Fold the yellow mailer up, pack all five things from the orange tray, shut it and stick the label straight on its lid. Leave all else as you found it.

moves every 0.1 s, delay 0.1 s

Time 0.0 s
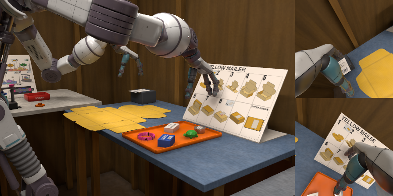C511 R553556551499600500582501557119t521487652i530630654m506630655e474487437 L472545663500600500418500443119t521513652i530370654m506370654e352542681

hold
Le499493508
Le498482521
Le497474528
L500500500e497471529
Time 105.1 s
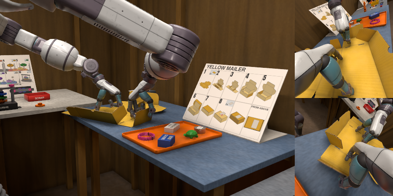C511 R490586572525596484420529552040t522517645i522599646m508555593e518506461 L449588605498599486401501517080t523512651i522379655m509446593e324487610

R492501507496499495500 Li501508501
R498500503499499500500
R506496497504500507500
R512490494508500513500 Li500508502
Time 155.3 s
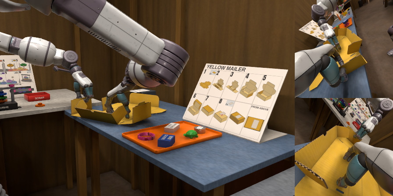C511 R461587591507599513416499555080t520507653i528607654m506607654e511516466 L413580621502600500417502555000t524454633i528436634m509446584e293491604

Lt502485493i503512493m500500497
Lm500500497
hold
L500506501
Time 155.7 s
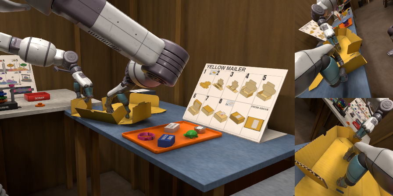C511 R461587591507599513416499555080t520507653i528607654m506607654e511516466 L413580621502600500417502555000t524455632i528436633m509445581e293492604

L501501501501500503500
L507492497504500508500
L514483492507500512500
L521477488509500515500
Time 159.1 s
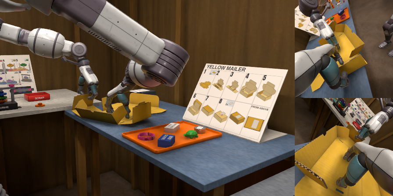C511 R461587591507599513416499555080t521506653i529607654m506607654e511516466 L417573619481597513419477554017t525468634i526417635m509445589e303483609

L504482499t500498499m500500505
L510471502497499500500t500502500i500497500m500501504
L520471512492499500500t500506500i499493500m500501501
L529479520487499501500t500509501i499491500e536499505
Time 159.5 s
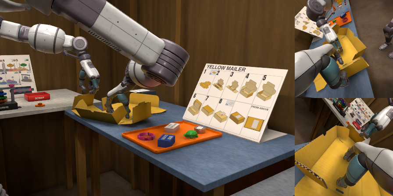C511 R461587591507599513416499555080t521506653i529607654m506607654e511516466 L420563620481598508419480555018t524469634i525414635m509446594e305480610

L538487522484499501500t500507500e548503505
L541494522484498501500
L540502523485498502500
L535505526487499501500
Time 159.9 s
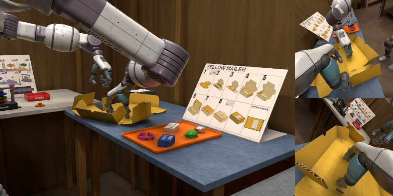C511 R461587591507599513416499555080t521506653i529607654m506607654e511517466 L436558628480597484417492556028t524476634i524408635m509446593e328483611

L526512526488499501500
L518517526490499501500
L512516520493499501500
L507510511497500501500
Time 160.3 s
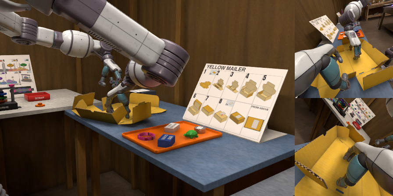C511 R461587591507599513416499555080t521506653i529607654m506607654e511517466 L445562636480593470417500556028t524476634i524408635m509446593e347488607

L502505504500500501500
hold
hold
hold
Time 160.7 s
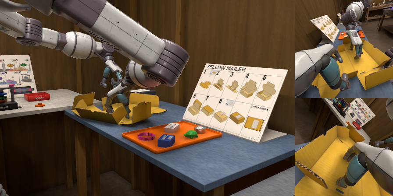C511 R461587591507599513416499555080t521506653i529607654m506607654e511517466 L445563637480593469417501555028t524476634i524408635m509446593e353489605

hold
Lt500502503i500496505m500500504
Lt500511513i500486515m499498522
Lt500524519i502472518m497475548
Lt498532515i504469512m497435555
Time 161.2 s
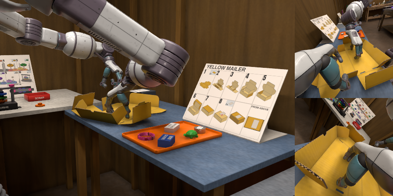C511 R461587591507599513416499555080t521506653i529607654m506607654e511517466 L445563637480593469417500555034t524479638i524402642m509447599e353489606

Lt499526506i506482504m498435538
Lt498514500m500454513
Lt499506498i502498499m501477500
Lt499502499
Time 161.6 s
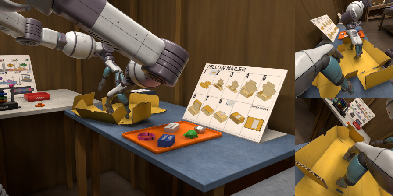C511 R461587591507599513416499555080t521506653i529607654m506607654e511517466 L445563637480593469417500555112t523512653i529376655m505381655e353489606

Li500493498m500493500
R501517499500500499500 L500503503t499494501i500498499m500505500
R501516498504500497500 L497507504t500490501i500503499m500510500
R500516497507500495500 L495510505t500488501i500508500m500512500e500500499
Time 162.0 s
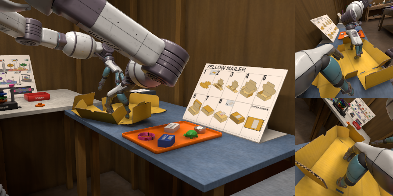C511 R461587591507599514416498555081t521506653i529606654m506607654e511517465 L445563638480593469417500555116t522510652i530374655m506374654e353489605

R500517497508500493500 L497508504t500489500i500510500m500511500
R501517497508500493500 L500503503t500489500i500510500m500511500
R501517497508500493500 Lt499489500i500511500m500511500
R501517498507500493500 L501507501t500489500i500511500m500511500
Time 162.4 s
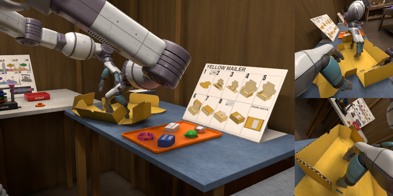C511 R460587590514596525416498555081t520506653i529606654m506607654e511517460 L444565638480593469417500555091t522497653i530385655m506387654e353489605

R502516500 L500516499502501502500t500488500i500511500m500511500
R502516501500501497500 L499526496504502503500t500488500i500511500m500511500
L498529495505502503500t500489500i500511500m500511500
L497527495504502503500t500491500i500511500m500511500
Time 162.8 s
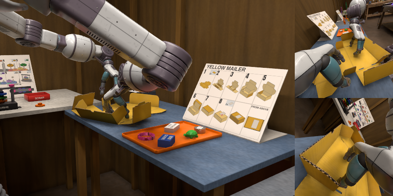C511 R460587590518593533416497555081t520506653i528606654m506607654e512519456 L443572637477593473418496557060t521482653i530400655m506402654e353492604

L497521497502501502500t500492500i500511500m500510500
L499514498t500493500i500505500m500505500
L501508500t500498500i500505500m500503500
Lt500498500
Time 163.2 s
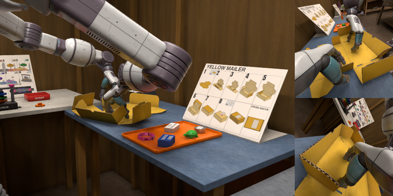C511 R460587590518593533416497555081t520506653i528606654m506607654e512519456 L441579635474594476419492558041t521473653i530411655m506413654e352494604

L501503502t500498500i500503500m500502500
Lt500501500i501500500m499500500
Lt500498500i500503500m500503500
Lt500496500i500505500m500505500
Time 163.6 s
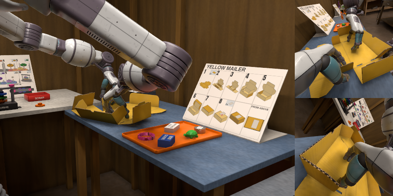C511 R460587590518593533416497554081t520506653i528606654m506607654e512519456 L441579635474594476419492558037t521472653i530414655m506414654e352494603

hold
Lt500496500i500505500m500505500
Lt500496500i500505500m500505500
Lt500496500i500505500
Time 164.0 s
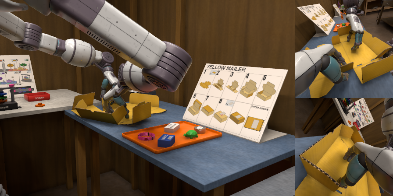C511 R460587590518593533416497555081t520506653i528606654m506607654e512519456 L441579635474594476419492558025t522467653i530421655m506421654e352494604

Lt500496500i500505500m500505500
Lt500496500i500505500m500505500
Lt500496500i500505500m500505500
Lt500496500i500505500m500505500
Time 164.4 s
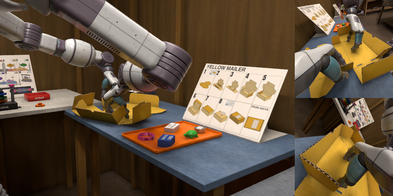C511 R460587590518593533416497555081t520506653i528606654m506607654e512519456 L441579635474594476419492558014t522462653i530427655m506427654e352494604

Lt500496500i500505500m500505500
Lt499496500i500506500m500505500
Lt499496500i500506500m500505500
Lt500495500m500505500
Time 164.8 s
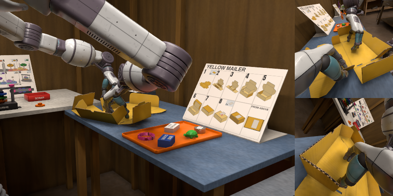C511 R460587590518593533416497555081t520506653i528606654m506607654e512519456 L441579635474594476419492558004t521457653i530433655m506432655e352494604

Lt500498499i500503499m500501499
Lt502484495i500510496m500505497
Lt503472488i499518491m500509494
Lt504466485i499522489m501512494
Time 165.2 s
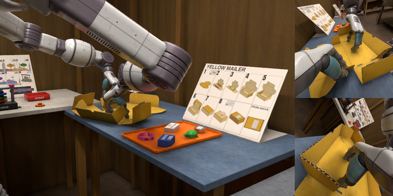C511 R460587590518593533416497555081t520506653i528606654m506607654e512519456 L442579635474594476419492558000t522454652i530435654m506433654e352494603

Lt504469486m501512494
Lt504469486i500523489m501513494
hold
hold
L498500499505500498500t504472488i500521490m501512494e477493508
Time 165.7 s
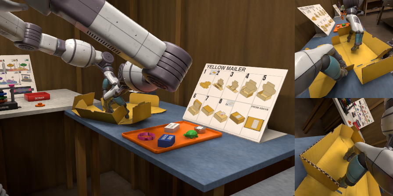C511 R460587590518593533416497555081t520506653i528606654m506607654e512519456 L442579634475594476419493558000t521453652i528435654m505433654e352495603

L496496494510499495500t504476490i500518492m501510495
L493494490513499492500t503479492i500516493m501509496
L492494488514500491500t503481493i500515494m502508496
L491495486515500490500t503482494i501514494
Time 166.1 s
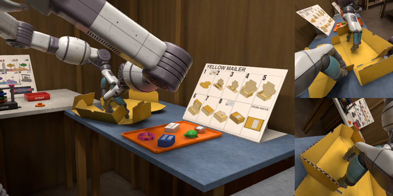C511 R460587590518593533416497554081t520506653i528606654m506607654e512519456 L440577631483598490417491556000t521453652i529435654m505434654e332491608

L491496484515500489500t502483494i499514494m501507496
L491498483514500490500t502484494i499513494m500506497e454491501
L491499483514500490500t502484495i500512495
L491501483514500490500m500505498
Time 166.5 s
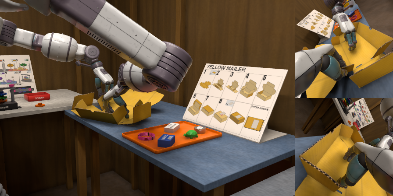C511 R460587590518593533416497554081t519506653i528607654m506607654e511519456 L438575626498599513416491553000t520454652i529436654m506435653e313487609

L491503483514500490500t503485495
L490505483514501491500
L490507483514501491500
L490509484514501490500
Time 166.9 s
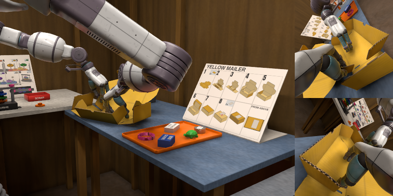C511 R460587590518593533416497554081t519506653i528607654m506607654e511519456 L434575620512593535415491552000t520454653i529436654m505435653e299488607

L490511485514500490500
L491512486513500491500
L492512488512500492500
L494511491509500494500i500511496m501503499
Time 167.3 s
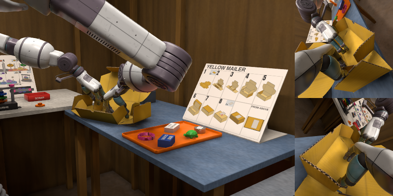C511 R460587590518593533416497554081t519506653i528607654m506607654e511519456 L431577615523583551414493550000t520454653i529436654m506435653e291494602

L496509494505501497500
L498506497
L500503500500500500500
L500503500
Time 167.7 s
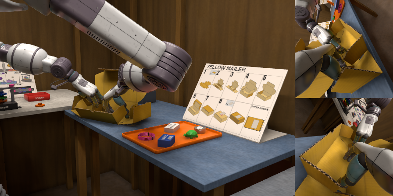C511 R460587590518593533416497554081t519506653i528607654m506607654e511519456 L430579613528576559414493550000t520454653i530436654m506435653e286500598

hold
L500504500t505481493i499513494m500504498
L500508500t506470487i499521490m500508496e502500501
L500512500t507468486i499522489m500509496
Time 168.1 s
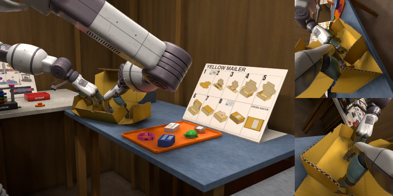C511 R460587590518593533416497554081t519506653i528607654m506607654e511519456 L430579613528576559414494550000t520454652i529436654m506435653e286500598

Lt507467485i500523489
hold
Li499523489
hold
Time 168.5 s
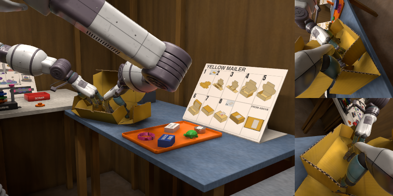C511 R460587590518592534416497555081t519506653i528607654m506607654e511519456 L430580612529576559414494550000t520453652i528436654m506436653e286500598

R503513501 L500508504
R503501500 L500510504
R501486497 L500512503
R496467494498500498500t501502500e510485498 L500512503t505467485m501509496
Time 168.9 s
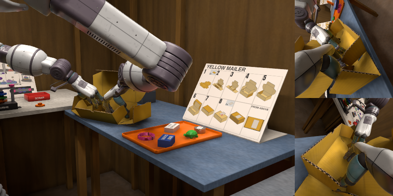C511 R460586589519593532416498555080t521508653i529608655m506607654e512519456 L430580612529576559414494550000t521453652i530436654m506436653e285501598

R494455489t500500499i501500500m500501501e513480495
R497456483t500499500e514480488
R502462480t500499500m500501500e513481484
R504477487
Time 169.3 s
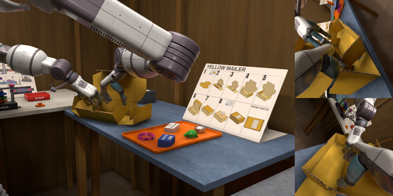C511 R458568583521593532416500555080t521508653i530608655m506608655e517512453 L430581612529576559414494550000t520453652i530436654m506436653e285501597

hold
hold
hold
hold
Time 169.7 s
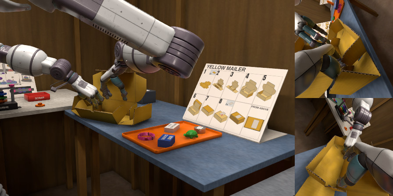C511 R459564581521593531416500555080t521508653i530608655m506609654e519508450 L430581612529576559414494550000t520453652i530436654m506436653e285501597

hold
Rt500498500i500504499
Rt500486500i500517496m500509499
Rt500468493i500533488m500523494
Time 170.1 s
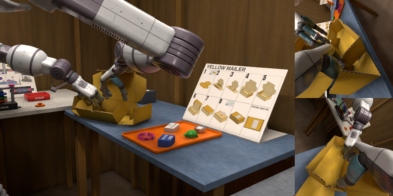C511 R459564581520593531416500555082t521507653i530610654m506609654e519508450 L430581612529576559414494550000t520453652i530436654m506436653e285501597

Rt500457483i500542481m500542483
Rt503464480i500536480m500540481
Rt500477482m500526485
Rt500491491m500513491
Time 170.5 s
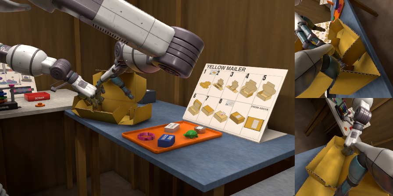C511 R459564581520593531416500555119t523459635i530658633m506655636e519508450 L430581612529576559414494550000t520453652i530436654m506436653e285501597

Rt498496495
Rt499499498
Rt500503501i500499500m500500501
R501501500500503504500t500508508i500496504m500496504
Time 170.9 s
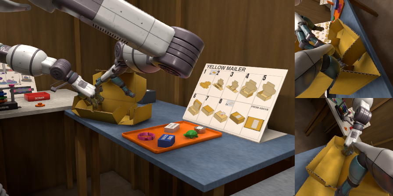C511 R459564581520593531416500555119t521456630i530659631m506660632e519508450 L430581612529576559414494550000t520453652i530436654m506436653e285501597

R503500499500508509500t500512510i500492507m500492507
R504500497499511513500t500511509i500490510m500490509
R505500497499511514500t500504504i500495505m500495505
R504501497500511514500i500495504m500495504
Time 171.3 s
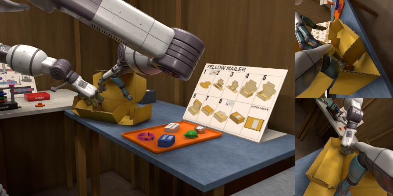C511 R459563579511595528424489565119t521467640i530651639m506651640e519509446 L430581612529576559414494550000t520453652i530436654m506436653e285501597

R504501498500512514500t500499500m500497503
R504502497500512514500t500500499i500497502
R504501497500512514500t500502500
R504501497500511514500t500501500i500497502m500498501
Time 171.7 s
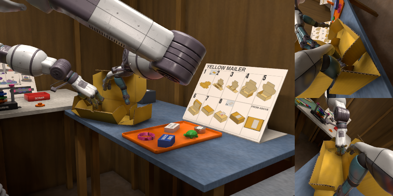C511 R460563577494596528443474578119t522470642i530647642m506648644e517512437 L430581612529576559414494550000t520453652i530436654m506436653e285501597

R505501497500511514500i500500501m500499500
R504502496499512514500t500499500
R503501496499512514500i500501499
R504501497500511514500
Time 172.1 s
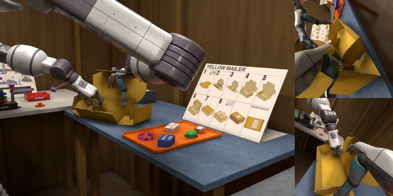C511 R461562575479593529464465587119t522469642i530647643m506647644e516514429 L430581612529576559414494550000t520453652i530436654m506436653e285501597

R504502497500511514500
R504502496500512514500
R503502496500512514500
R503501496500511514500
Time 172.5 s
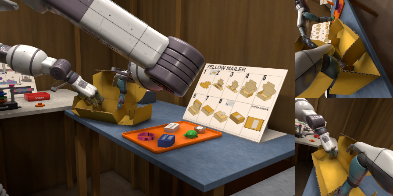C511 R462562573465587534488460591119t522469642i530647642m506647644e513517422 L430581612529576559414494550000t520453652i530436654m506436653e285501597

R503502496500511514500
R503502496499512514500
R503502496499512514500
R503502497500512514500
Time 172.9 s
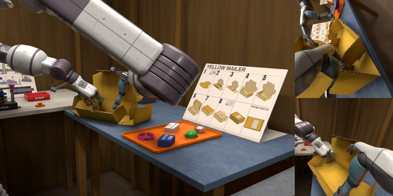C511 R462562571454579540513461591119t522469642i530647642m506647644e508522414 L430581612529576559414494550000t520453652i530436654m506436653e285501597

R503502497500511514500
R503503496500511513500
R502502496500512513500
R502503495499512514500
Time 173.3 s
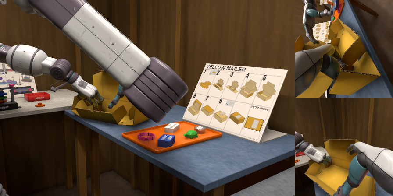C511 R463561569447570548533465588119t522469642i530647642m506647644e502528409 L430581612529576559414494550000t520453652i530436654m506437653e285501597

R502502496499512514500
R502502496500512514500
R502502496500512514500
R502502496499512513500
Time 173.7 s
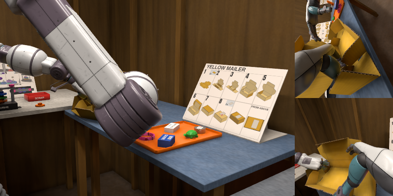C511 R464561567442557558557477579119t522469642i530647642m506647644e483542400 L430581612529576559414494550000t520453652i530436654m506436653e285501597

R502503496499512513500
R501503498500509510500
R500502500500504505500
hold
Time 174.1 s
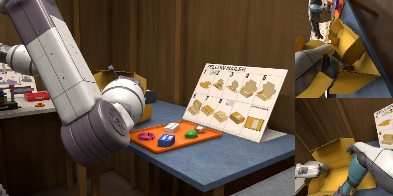C511 R464561565442549565569486571119t522469642i530647642m506647644e470550398 L430581612529576559414494550000t520453652i530436654m506436653e285501597

hold
hold
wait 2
R500500503
hold
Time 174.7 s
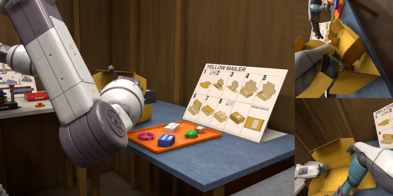C511 R464561565442549565569486571119t522469642i530647642m506647644e469551398 L430581612529576559414494550000t520453652i530436654m506436653e285501597

hold
R501503502m500501500
R500513503500500499500t500498499i500502499m500502498
R500524504501500499500
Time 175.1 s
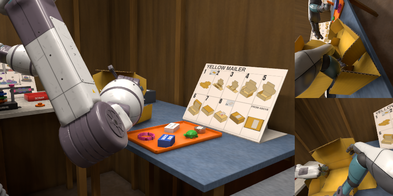C511 R464561566442549565569486571119t522469642i530647642m506647644e469551398 L430581612529576559414494550000t520453652i530436654m506436653e285501597

R500529505501500499500
R500528506501500499500
R498522506500500500500
R496516505498500502500t500501500i500499500m500500501
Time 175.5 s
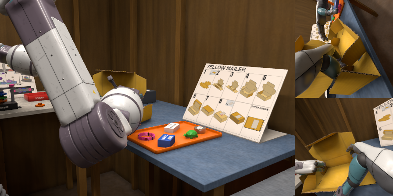C511 R463573567443549566568484571119t522467641i530649641m506649642e468552400 L430581612529576559414494550000t520453652i530436654m506436653e285501597

R496510505497500502500
R497507504497500502500m500499501
R497509503497499503500
R498510503497499503500m498496502
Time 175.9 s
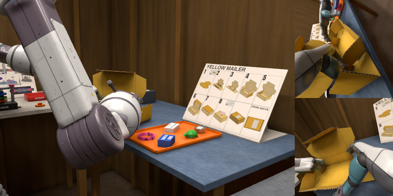C511 R462575568443549566569486571119t521468641i530647641m507652641e466553401 L430581612529576559414494550000t520453652i530436654m506437653e286501597

R498511503496498503500m497494503
R498511503m496492504
Rm496490505
Rm495489505
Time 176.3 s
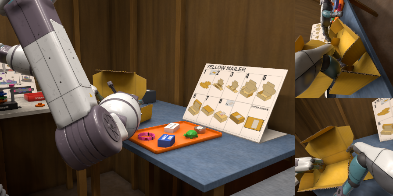C511 R462578568442550565570488571119t521468641i530647641m505653640e466554401 L430581612529576559414494550000t520453652i530436654m506437653e286501597

R497501504498498502500m500490504
Rm501490504
Rm502490504
R497503503m503492503
